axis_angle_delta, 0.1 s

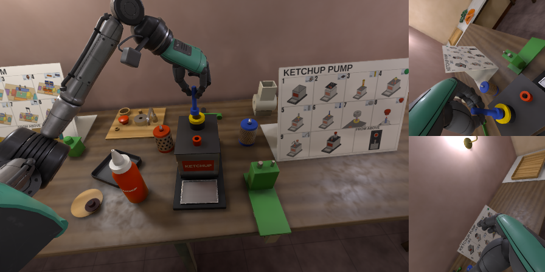R 421 -265 584, 45 82 -37, 79 -55 -26, 96, tips 15 -12 123, 21 106 124, 4 106 125, -13 107 122, -28 104 102. L 508 228 258, 23 9 -97, -35 93 1, 6, tips 14 -35 124, 24 -56 126, 6 -55 125, -10 -42 59, -22 -40 54. Base. Head 22 39. Camera 125 32 518, 65 29 -70, 37 -93 -4

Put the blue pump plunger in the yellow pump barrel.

right position: 0.0 0.0 0.0
left position: 0.2 -0.1 -0.3; gripper: 0.0; thumb: 0.1 -0.6 -0.2; index: -0.1 0.4 -0.2; middle: 0.1 0.2 0.0; ring: 0.0 0.1 0.1; little: 0.0 0.0 0.0
base: 0.0 0.0 0.0
